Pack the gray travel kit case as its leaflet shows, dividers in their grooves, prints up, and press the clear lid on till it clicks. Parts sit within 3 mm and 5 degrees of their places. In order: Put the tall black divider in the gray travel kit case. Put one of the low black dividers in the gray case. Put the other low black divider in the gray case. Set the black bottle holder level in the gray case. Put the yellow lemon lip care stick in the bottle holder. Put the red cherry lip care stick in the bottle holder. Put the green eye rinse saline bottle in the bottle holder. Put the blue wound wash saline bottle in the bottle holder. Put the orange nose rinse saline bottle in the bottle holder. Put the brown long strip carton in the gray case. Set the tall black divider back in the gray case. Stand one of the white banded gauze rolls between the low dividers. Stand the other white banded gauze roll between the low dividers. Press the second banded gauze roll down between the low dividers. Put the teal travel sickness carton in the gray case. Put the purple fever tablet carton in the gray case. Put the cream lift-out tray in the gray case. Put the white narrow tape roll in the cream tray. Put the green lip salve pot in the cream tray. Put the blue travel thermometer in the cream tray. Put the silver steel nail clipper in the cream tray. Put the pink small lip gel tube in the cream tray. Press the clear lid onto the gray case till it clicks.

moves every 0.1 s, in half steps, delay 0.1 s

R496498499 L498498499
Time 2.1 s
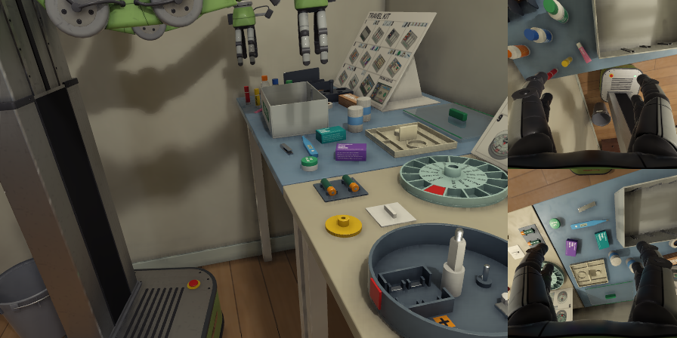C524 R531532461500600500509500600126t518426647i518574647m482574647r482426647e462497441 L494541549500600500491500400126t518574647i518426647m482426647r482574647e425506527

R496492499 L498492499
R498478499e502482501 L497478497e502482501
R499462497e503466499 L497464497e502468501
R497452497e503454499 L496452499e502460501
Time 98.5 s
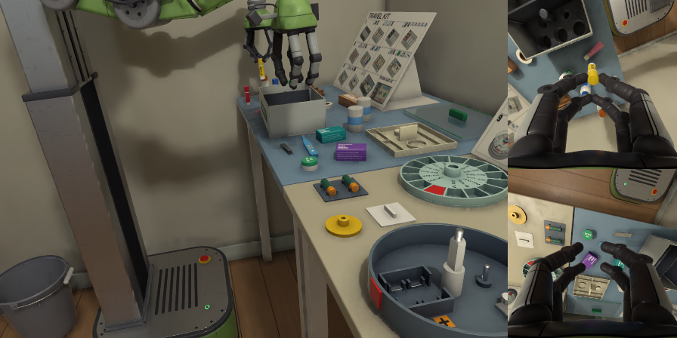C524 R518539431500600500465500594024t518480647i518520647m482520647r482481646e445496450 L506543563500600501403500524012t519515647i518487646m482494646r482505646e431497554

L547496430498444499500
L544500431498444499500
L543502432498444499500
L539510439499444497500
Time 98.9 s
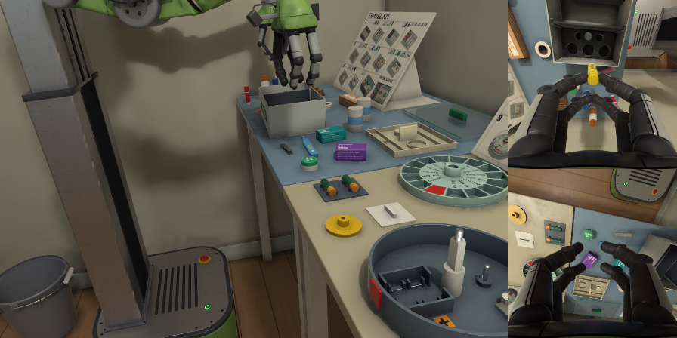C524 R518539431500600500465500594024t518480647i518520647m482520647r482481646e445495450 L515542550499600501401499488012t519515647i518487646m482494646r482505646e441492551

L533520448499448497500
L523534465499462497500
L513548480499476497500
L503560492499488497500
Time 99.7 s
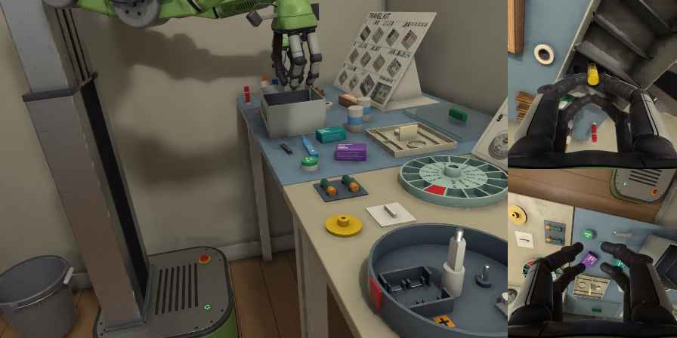C524 R518539431500600500465500594024t518480647i518520647m482520647r482481646e445495450 L525558535499600501417500445012t519515647i518487646m482494646r482505646e448495547

hold
hold
hold
hold
hold
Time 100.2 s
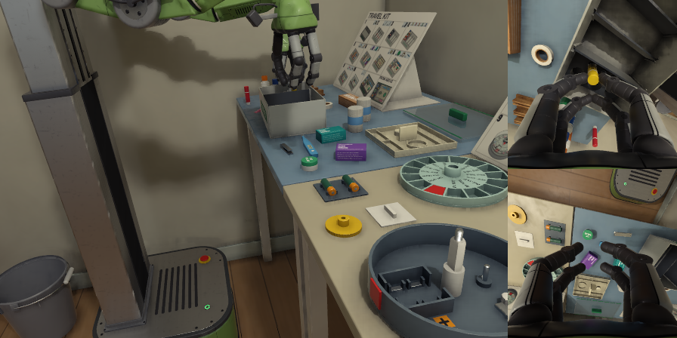C524 R518539431500600500465500594024t518480647i518520647m482520647r482481646e445495450 L525561536500600500417500445012t519515647i518487646m482494646r482505646e448496547

hold
L500500500498498499500
L500500500497498501500
L499504502
L497508501
L497510501
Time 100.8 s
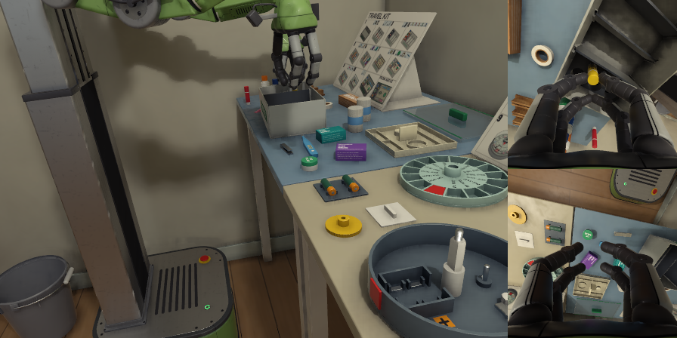C524 R518539431500600500465500594024t518480647i518520647m482520647r482481646e445495450 L525561536500600499417499444012t519515647i518487646m482494646r482505646e449496547

L497510501e500510500
L499508502e502510501
L499508502e503506499
Le503502499
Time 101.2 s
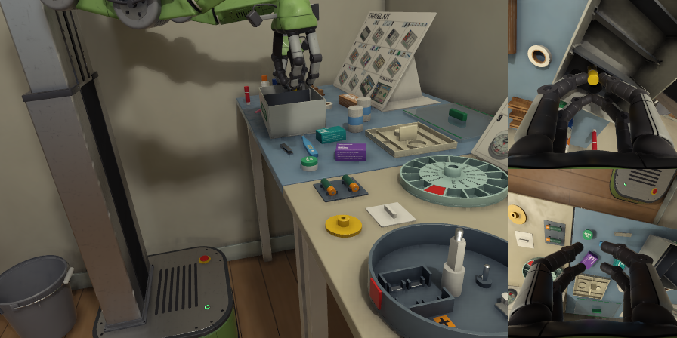C524 R518539431500600501465500594024t518480647i518520647m482520647r482481646e445496450 L525564536500600499417499444012t519515647i518487646m482494646r482505646e449498547

hold
hold
Lt500494498i500509497m500507497r500493497
Lt500498499i500503499m500503499r500497499
Lt500501500i500499500m500499500r500501500
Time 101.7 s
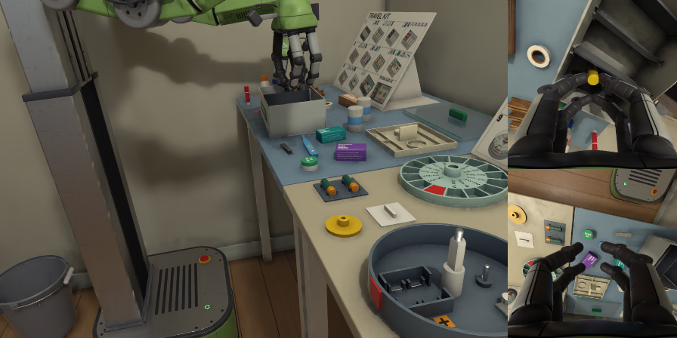C524 R518539431500600500465500594024t518480647i518520647m482520647r482481646e445496450 L525565536500600499417499444012t519515647i518487646m482494646r482506646e449498547

Lt500501500i500499500m500499500r500501500
Lt500502500i500498500m500498500r500502500
Lt500502500i500498500m500498500r500502500
Lt500505500i500495500m500493500r500507500
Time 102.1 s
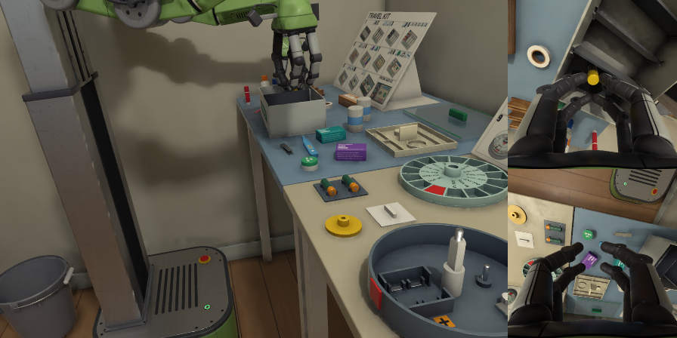C524 R518539431500600500465500594024t518480647i518520647m482520647r482481646e445496450 L525565536500600499417499444016t519517647i518485647m482492646r482507646e449498547

Lt500504500i500496500m500490500r500511500
Lt500501500
Lm500494501
hold
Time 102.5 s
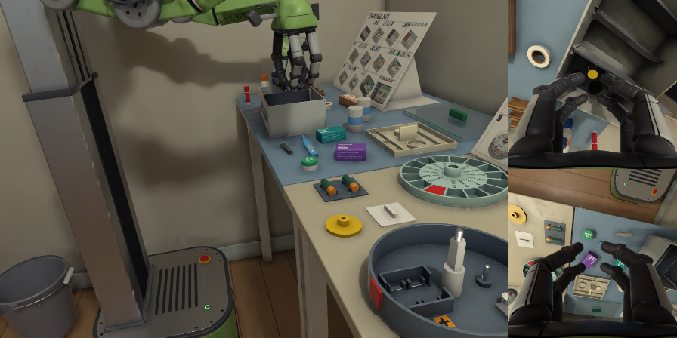C524 R518539431500600500465500594024t518480647i518520647m482520647r482481646e445496450 L525565536500600499417499444025t519521647i518481647m482484646r482516646e449498547

hold
Lm500499500
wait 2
L497490501
L499478502
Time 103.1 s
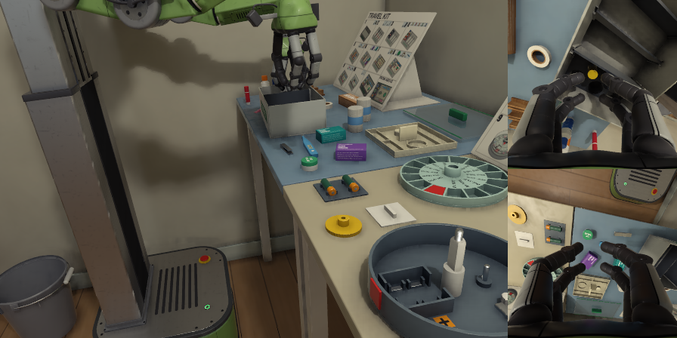C524 R518539431500600500465500594024t518480647i518520647m482520647r482481646e445496450 L525564536500600499417499444024t519520647i518480647m482481647r482519646e449498547

L499466502
L497460501
L497466501
L497474501
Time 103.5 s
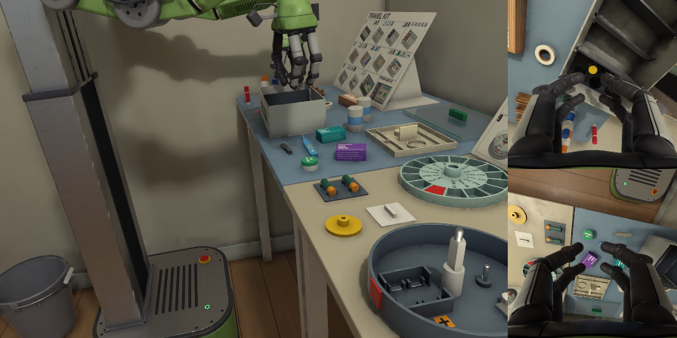C524 R518539431500600500465500594024t518480647i518520647m482520647r482481646e445496450 L525557536500600499417500444024t519520647i518480647m482481647r482519646e448496547

L497484501
hold
hold
hold
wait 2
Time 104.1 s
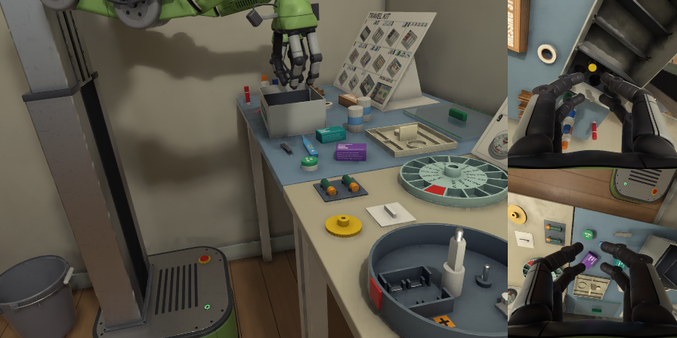C524 R518539431500600500465500594024t518480647i518520647m482520647r482481646e445496450 L525555536500600499417499444024t519520647i518480647m482481647r482519646e448494547

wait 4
L486500522500516500500t500503500i500497500m500497500r500504501
L472500544500536500500
L461502558500548500500r500503500
L455502564500554500500
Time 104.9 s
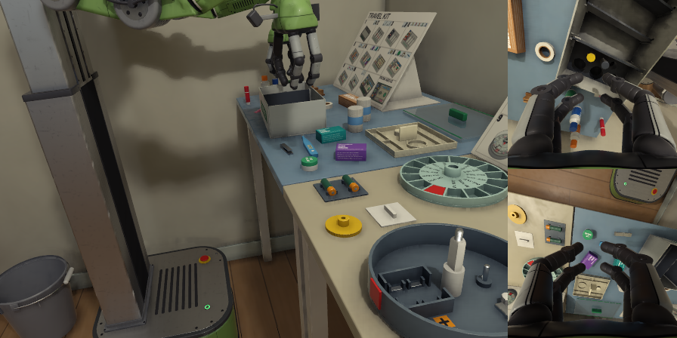C524 R518539431500600501465500594024t518480647i518520647m482520647r482481646e445496450 L521555542500600499409500459029t519522647i518478647m482478647r482522647e445495549

L453502567500556500500
L456502569502558501500
L457504568502558501500
L455504566502558501500
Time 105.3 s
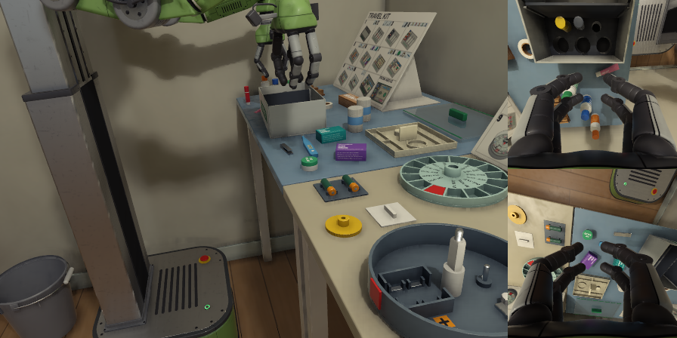C524 R518539431500600500465500594024t518480647i518520647m482520647r482481646e445496450 L512555556500600499400500501030t519523647i518477647m482478647r482522646e436499553

L455502566502558501500
L455502566502558501500
L455504566502556501500
L455504566502556501500
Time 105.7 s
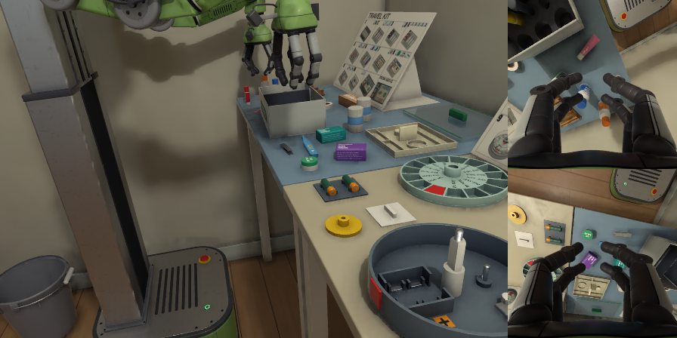C524 R518539431500600500465500594024t518480647i518520647m482520647r482481646e445496449 L502556571500600500410500543030t519523647i518477647m482478647r482522646e428503555

L458502563500554500500
L462502556500550500500
L471500541503538499500
L481500526502524501500
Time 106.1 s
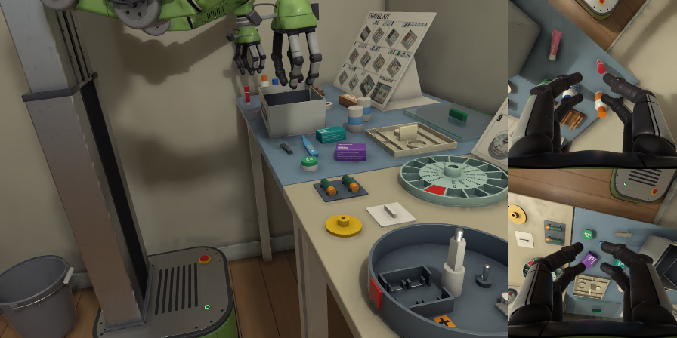C524 R518539431500600500465500594024t518480647i518520647m482520647r482481646e445496449 L494557583501600499433501574030t519523647i518477647m482478647r482522646e423506556

L490500512502510501500
hold
hold
hold
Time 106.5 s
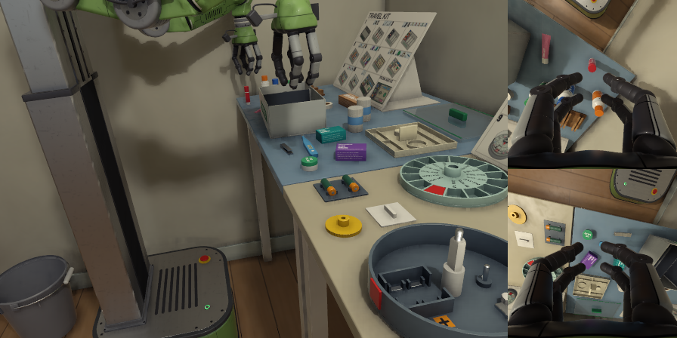C524 R518539431500600500465500594024t518480647i518520647m482520647r482481646e445496449 L492557586500600500438500579030t519523647i518477647m482478647r482522646e422506557

hold
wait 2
L498520499500502500500
L500542500
L500550500
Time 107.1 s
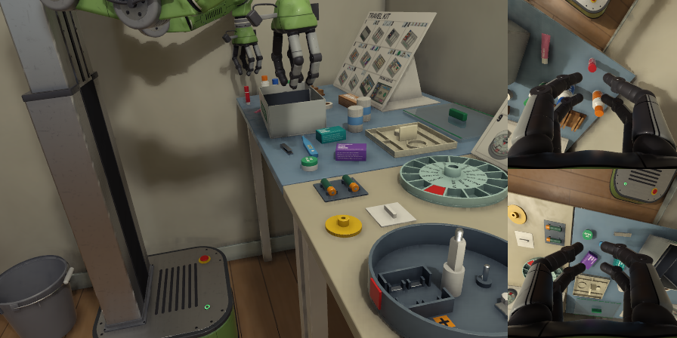C524 R518539431500600500465500594024t518480647i518520647m482520647r482481646e445496450 L492559586500600500438500579030t519523647i518477647m482478647r482522646e422507556

L497546501
L497538501
L498526499
L498514499
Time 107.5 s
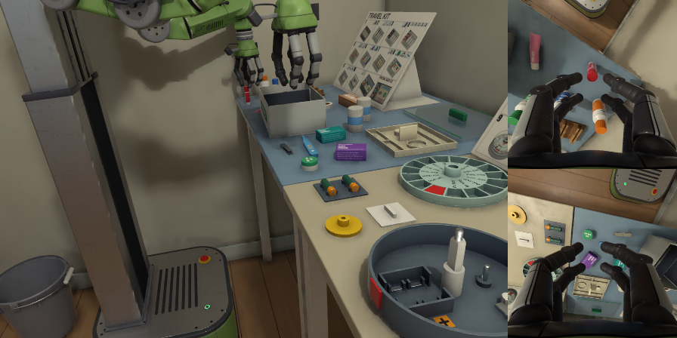C524 R518539431500600500465500594024t518480647i518520647m482520647r482481646e445496449 L492569586500600500439500579030t519523647i518477647m482478647r482522646e421511556

hold
hold
L497498501500502500500
hold
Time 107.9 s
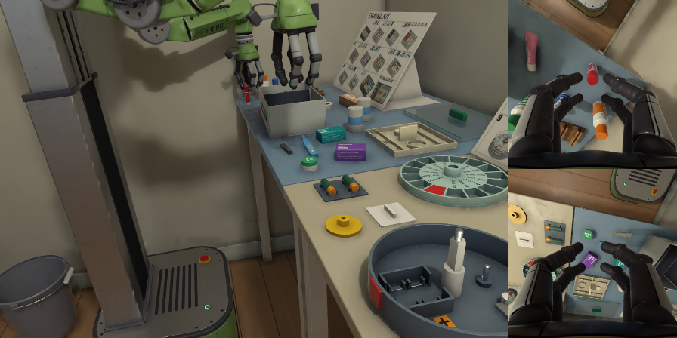C524 R518539431500600500465500594024t518480647i518520647m482520647r482481646e445496450 L492571586500600500439500579030t519523647i518477647m482478647r482522646e421511556

hold
Lt500496500i500504500m500503500r500498500
Lt500494500i500506500m500505500r500495500
Lt500494500m500505500
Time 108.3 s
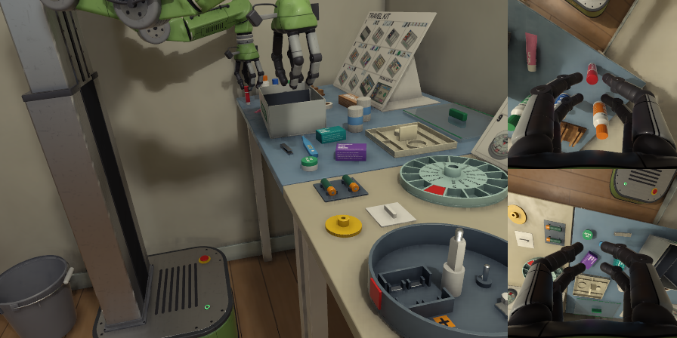C524 R518539431500600500465500594024t518480647i518520647m482520647r482481646e445496449 L492571586500600500439500579026t519521647i518479647m482479647r482522646e421511556

Lt500494500i500506500m500505500r500495500
Lt500494500i500506500m500505500r500495500
Lt500494500i500506500m500505500r500495500
Lt500500499i500501499m500505500r500495500
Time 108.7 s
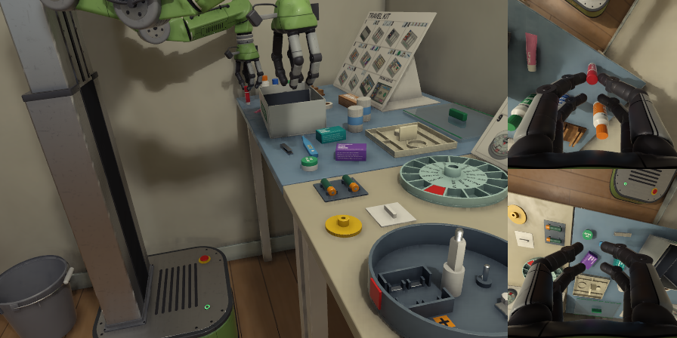C524 R518539431500600500465500594024t518480647i518520647m482520647r482481646e445496449 L492571586500600500439500579014t519514647i518484648m482485647r482516646e421511556

Lm500505500r500495500
Lt500500499m500505500r500495500
Lm500506500r500495500
Lm500506500r500495500
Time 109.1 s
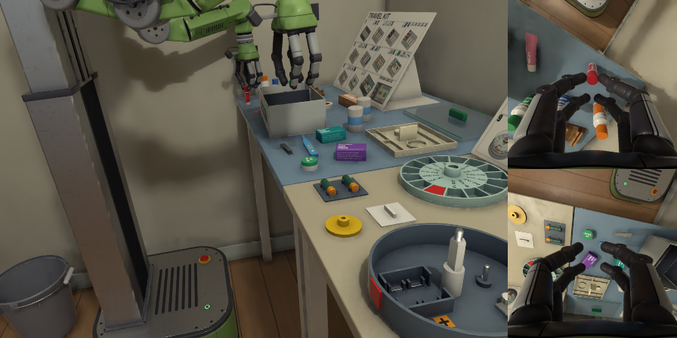C524 R518539431500600500465500594024t518480647i518520647m482520647r482481646e445496449 L492571586500600500439500579015t519515647i518484647m482491647r482510647e421511556

Lr500495500
Lt500497499i500505499m500504498r500497499
Lt500493497i500510496m500508495r500492495
Lt500491496i500513495m500511493r500489494
Lr500490495
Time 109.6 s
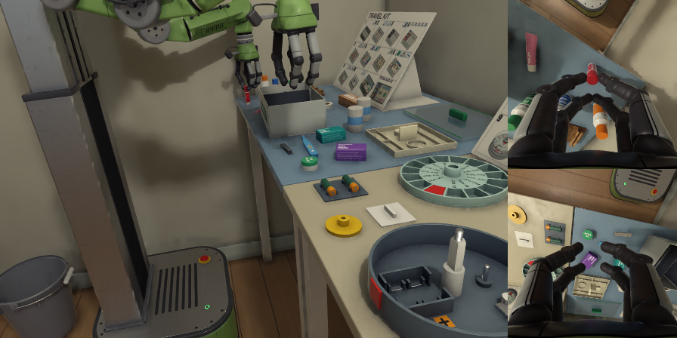C524 R518539431500600500465500594024t518480647i518520647m482520647r482481646e445496449 L492571586500600500439500579013t519514647i518485647m482494647r482507646e421511556

Lt500492497m500511495
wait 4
L498500499
hold
L498498499
hold
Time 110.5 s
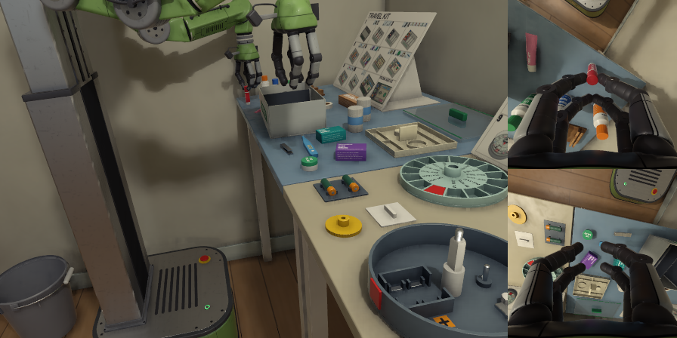C524 R518539431500600500465500594024t518480647i518520647m482520647r482481646e445496449 L492571586500600500439500579012t519514646i518486646m482495646r482506646e421511556

hold
L502474497500498500500
L506446494500496500500
L512422489500494500500
Re500498500 L518410483500492500500e523476505
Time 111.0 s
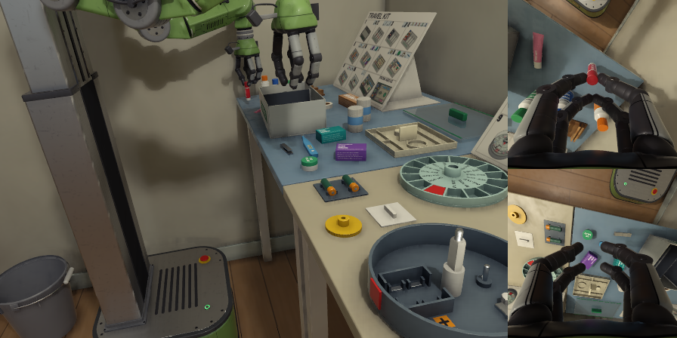C524 R518539431500600500465500594024t518480647i518520647m482520647r482481646e445496449 L493565585500600500438500579012t519514646i518486646m482495646r482506646e422509556

L523408472500488500500
L526416459499486502500
L524438437497484501500
L525462416498482499500
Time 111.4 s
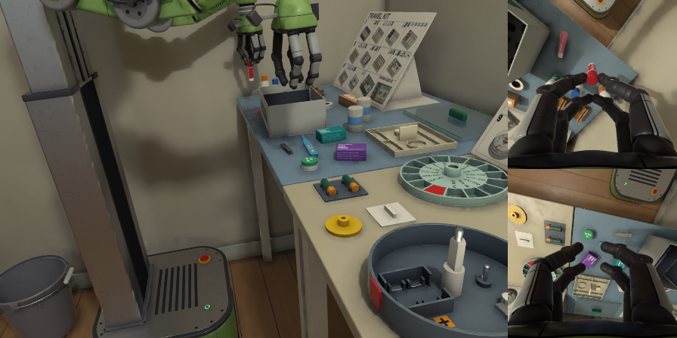C524 R518539431500600500465500594024t518480647i518520647m482520647r482481646e445496450 L498546579500600501432499573012t519514646i518486646m482495646r482506646e426502557

L524482406500480500500
L526494403499480502500
L532500404497482501500
L536502407498482499500
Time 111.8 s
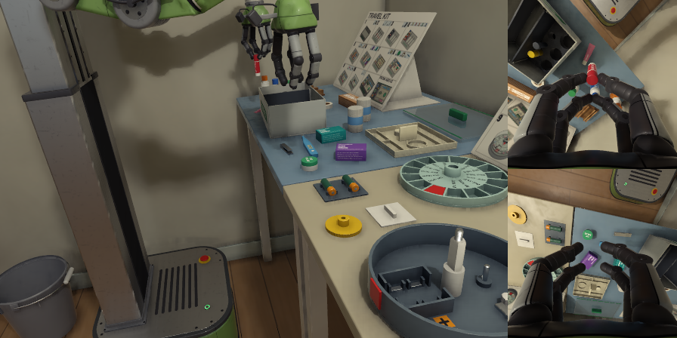C524 R518539431500600500465500594024t518480647i518520647m482520647r482481646e445496450 L504541560499600501422499563012t519514646i518486646m482495646r482506646e429496554

L537506408498478499500
L534514413497476498500
L525534435497480498500
L515552462499486497500
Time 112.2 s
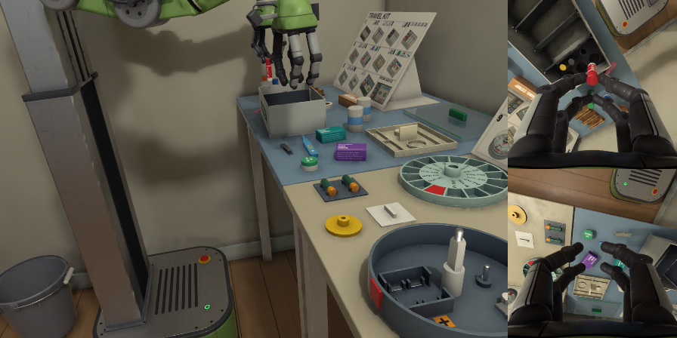C524 R518539431500600500465500594024t518480647i518520647m482520647r482481646e445496450 L512543540499600501413499550012t519514646i518486646m482495646r482506646e437494549

L507562485
L501564498
L498552503498500499500
L498536503
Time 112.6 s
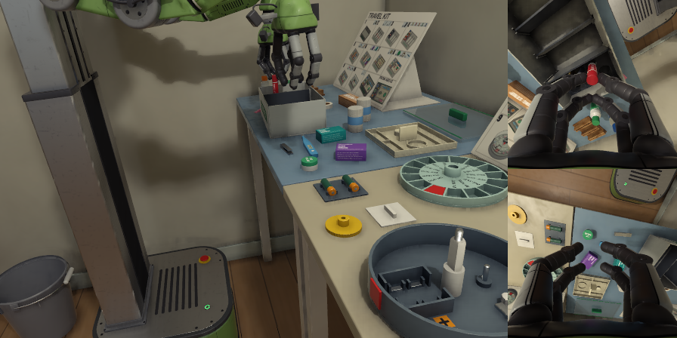C524 R518539431500600500465500594024t518480647i518520647m482520647r482481646e445496450 L514556534499600501410499544012t519514646i518486646m482495646r482506646e439499548

L499518502
hold
hold
hold
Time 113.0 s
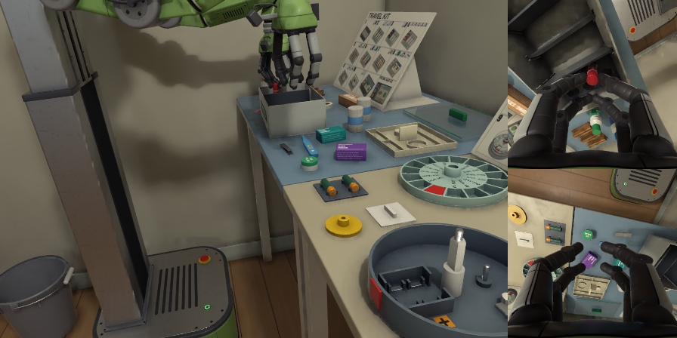C524 R518539431500600500465500594024t518480647i518520647m482520647r482481646e445496450 L515561535500600500410500544012t519514646i518486646m482495646r482506646e439501548

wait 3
L496500502
L494502501500502500500
L496506502
L497510501
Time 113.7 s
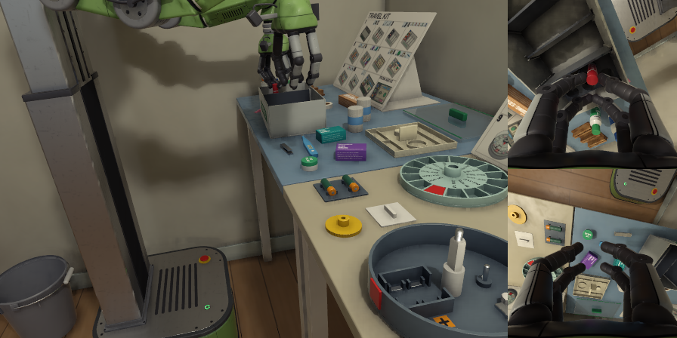C524 R518539431500600500465500594024t518480647i518520647m482520647r482481646e445496450 L514561535500600500410500545012t519514646i518486646m482495646r482506646e438501548

L497510501
L497510501
L499510502
L499508502
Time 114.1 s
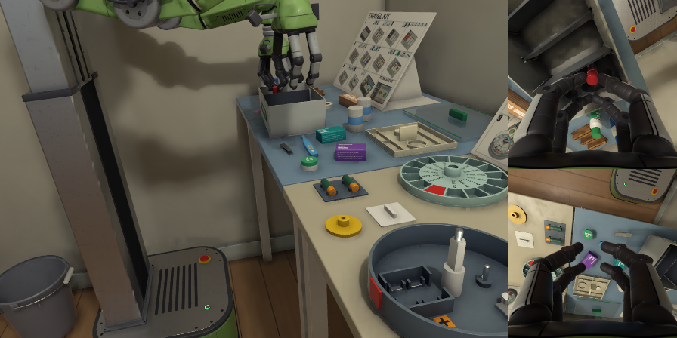C524 R518539431500600500465500594024t518480647i518520647m482520647r482481646e445496450 L514563535500600500411500545012t519514646i518486646m482495646r482506646e438502548

hold
hold
hold
Lt500496499i500506498m500505498r500495498
Lt500499500i500501500m500501500r500499500
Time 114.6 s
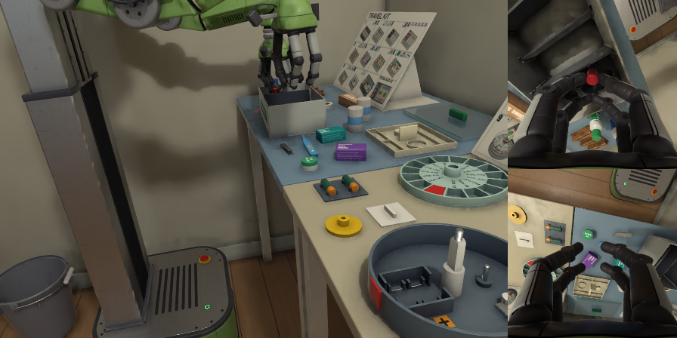C524 R518539431500600500465500594024t518480647i518520647m482520647r482481646e445496450 L514565535500600500411500545012t519514646i518486646m482495646r482506646e438502548

Lt500501500i500499500m500499500r500501500
Lt500501500i500498500m500498500r500502500
Lt500502499i500498499m500498499r500502499
Lt500503500i500497500m500497500r500503500
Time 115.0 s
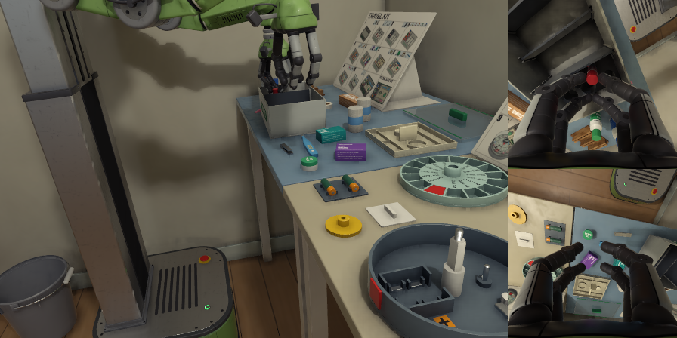C524 R518539431500600500465500594024t518480647i518520647m482520647r482481646e445496450 L514565535500600500411500545016t519515647i518484647m482493646r482508646e438502548

Lt500505500i500495500m500490500r500510500
Li500497501m500489501
Lt500501500i500499500
Li500501500r500504500
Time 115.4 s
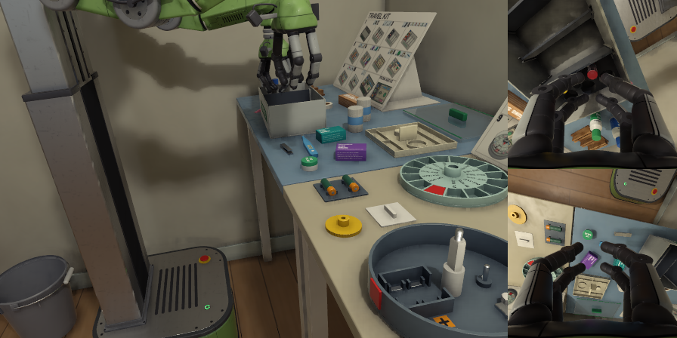C524 R518539431500600500465500594024t518480647i518520647m482520647r482481646e445496450 L514565535500600500411500545024t519520646i518480647m482485646r482515646e438502548

Lm500498500r500502501
hold
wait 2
L499494502
L499484502
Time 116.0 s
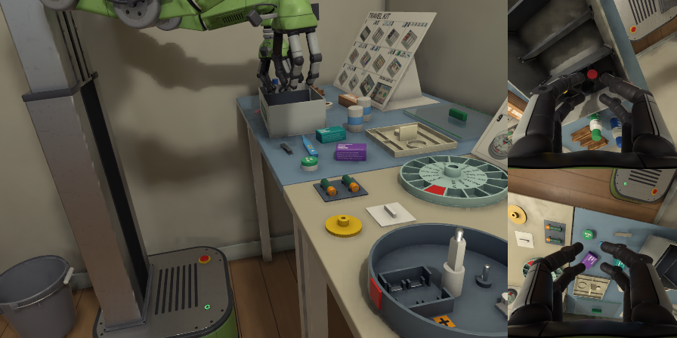C524 R518539431500600500465500594024t518480647i518520647m482520647r482481646e445496450 L514565535500600500411500545023t519519646i518481647m482481647r482519647e438502548

L497474501
L497464501
L497462501
L497468501
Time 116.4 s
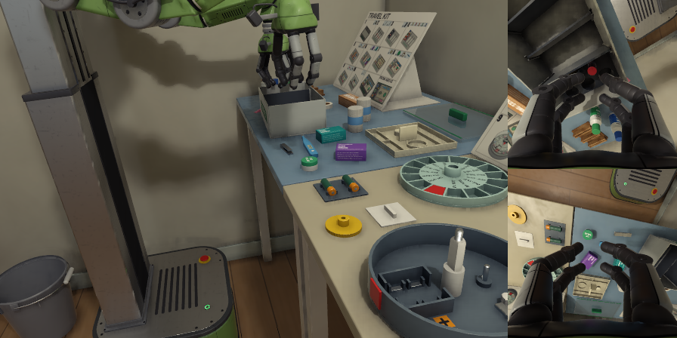C524 R518539431500600500465500594024t518480647i518520647m482520647r482481646e445496450 L514559535500600500411500545023t519519646i518481647m482481647r482519647e438500548

L497480501
hold
L497498501
hold
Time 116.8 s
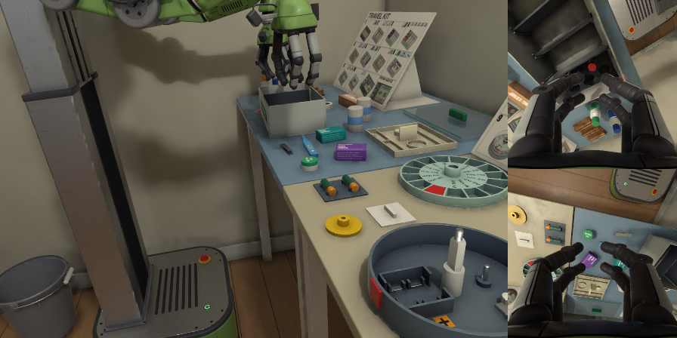C524 R518539431500600500465500594024t518480647i518520647m482520647r482481646e445496450 L514555535500600500411500545023t519519646i518481647m482481647r482519647e438498548

hold
hold
hold
L499498502
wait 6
L507498526500488500500t500506500i500494500m500494500r500506500
L516496553500476500500
